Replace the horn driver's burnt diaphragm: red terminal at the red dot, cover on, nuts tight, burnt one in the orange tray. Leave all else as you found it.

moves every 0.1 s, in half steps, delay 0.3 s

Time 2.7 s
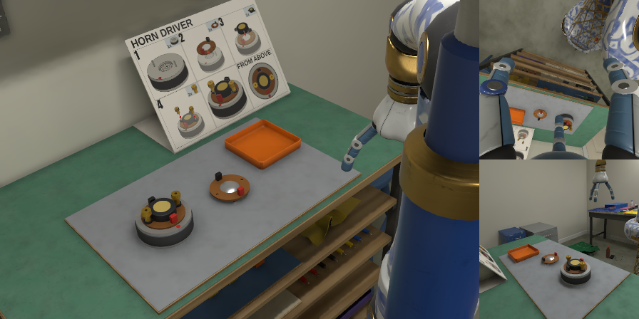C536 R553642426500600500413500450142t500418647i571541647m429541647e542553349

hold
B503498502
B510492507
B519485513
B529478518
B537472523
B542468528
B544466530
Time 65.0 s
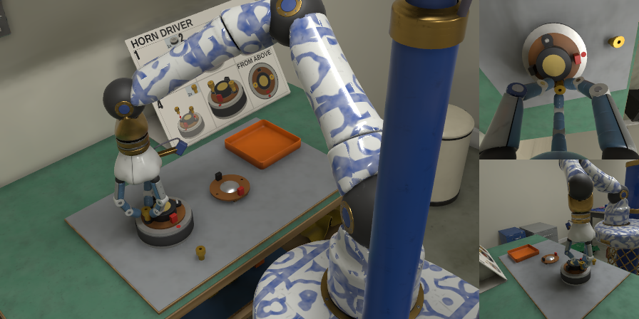C536 R442687468500600500482500402022t500481646i515509646m482510646e517591469

R500498500500620500500i501500501
R502498501500620500500m501501500
R501500498500620500500i501500500e484480471
R500500500500620500500
R500498500500620500500
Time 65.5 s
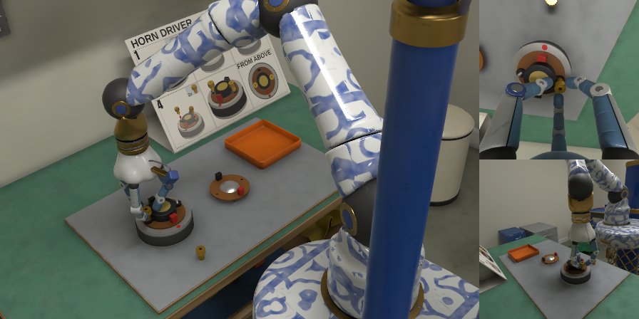C536 R442687468500600500404500472025t500480647i517510647m481510646e512584461

R500498500500620500500
R500500500500620500500
R500500500500620500500e485486474
R500498500500620500500
R500498500500620500500
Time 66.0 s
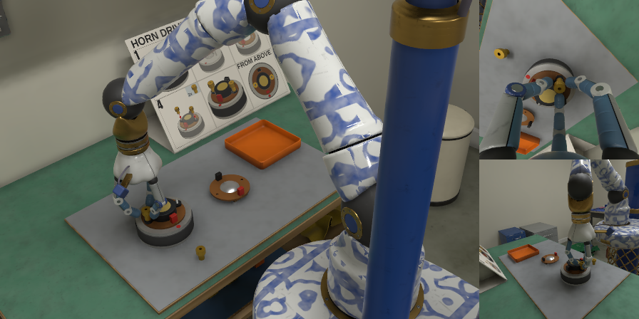C536 R442687467500600500433500574025t500480647i518510647m482511646e508578453

R500500500500620500500
R500500500501620498500
R501500498501620498500e485492474
R501498498500620500500
R500498500500620500500
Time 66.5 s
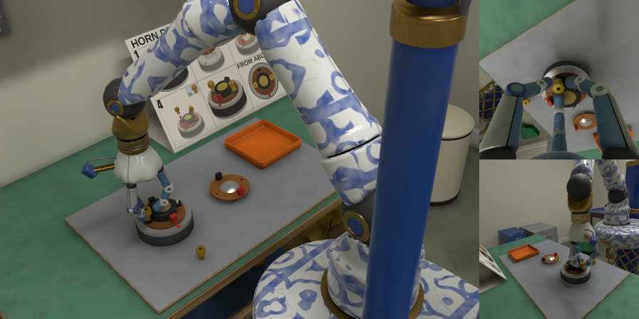C536 R442687468500600499536501593025t500480647i518510647m482511646e503575445

R500500500501620498500
R500500500501612498500
R500500500500570500500
R500500500500526500500
hold
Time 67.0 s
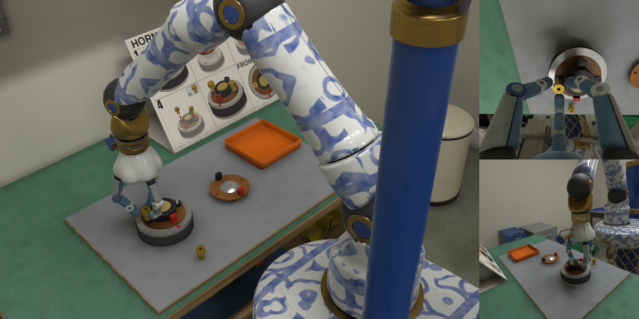C536 R442687467500600500600500509025t500480647i518510647m482511646e498573437

hold
Rt500504500i497499500m501499501
R500498500500496500500t500506500i495498500m503498501
Rt500506500m504497500
R500500500500496500500t500506500i495497500m505497500
R500500500500496500500t500501500i495497500m505497500
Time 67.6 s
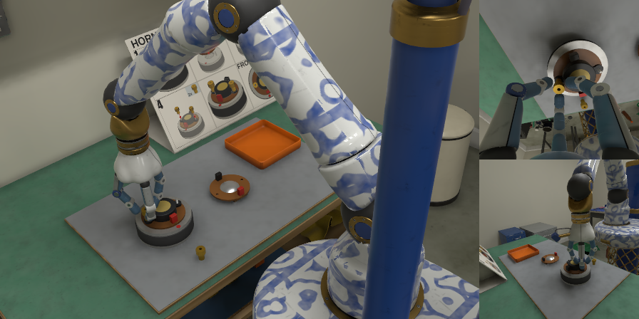C536 R442687467500600500599500488024t500481647i517510647m482511646e497573435

R503500500500488500500t500503499i497498499m503498499
R503500500500448500500t500508496i493495495m507495495
R500502500500406500500t500512494i488493492m512493492e518504526
R500500500500386500500t500514493i487492492m513493492
R500498500500382500500
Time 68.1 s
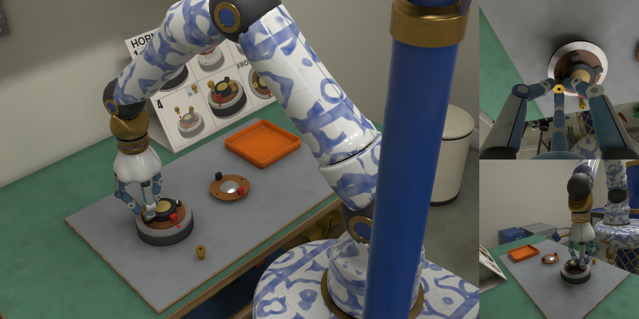C536 R442687467500600500600500494015t500485648i513508648m486508648e497573435

R503500500500380500500t500512494
R503498500499380502500i488491493e522506534
R502498501499380502500
R502500501500380500500
R502500501500380500500
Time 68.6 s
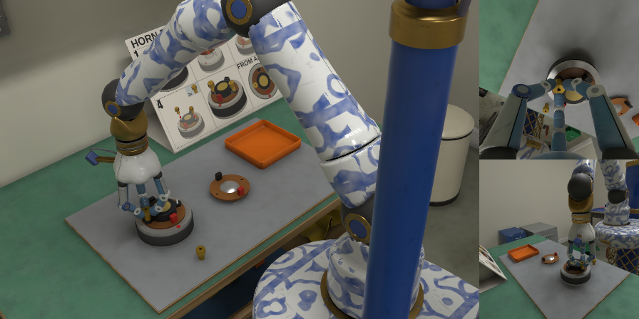C536 R442687467500600500560500580013t500486647i512508646m487508646e501574442

R502498501498380499500e519514534
R503498502498380499500
R503500502500380500500
R502500501500380500500e521520533
R502500501500380500500
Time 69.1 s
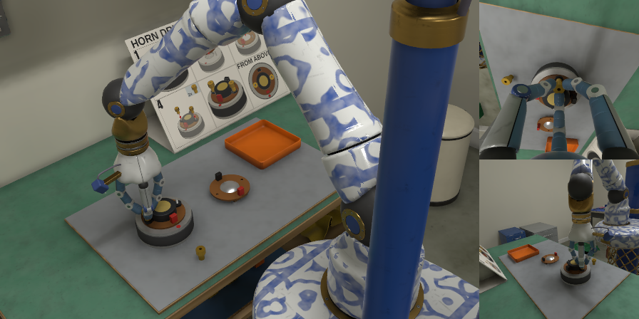C536 R442687467500600500455500589013t500486647i512508646m487508646e506577450

R500500503500380500500
R500498503500380500500
R500500503498380499500t500512494i487490492m511492494e518526536
R500500503500382500500
R500500503500382500500
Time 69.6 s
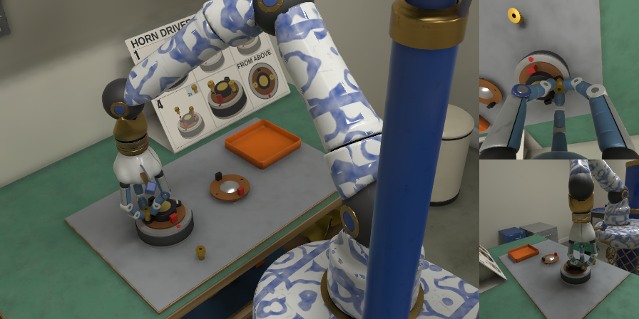C536 R442687467500600500400500499013t500486647i513508647m488508646e511582458

R500500503500380500500e517530530
R500500503500380500500
R502500501500380500500m511490493
R502500501500380500500e513534527
R502500501500380500500
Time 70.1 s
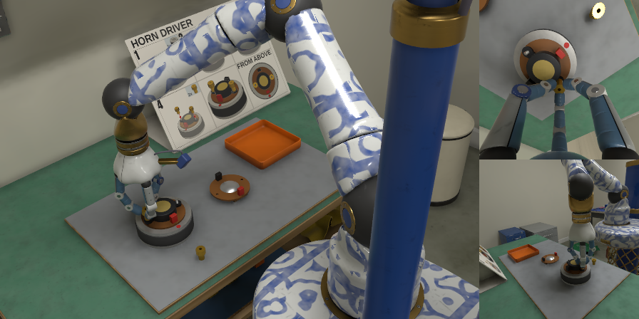C536 R442687467500600500455500410013t500487647i513508647m487508646e515589467

R500500500500380500500
R500500500500388500500i489492493m514493492e507532520
R500500500500430500500
R500500500500474500500
hold
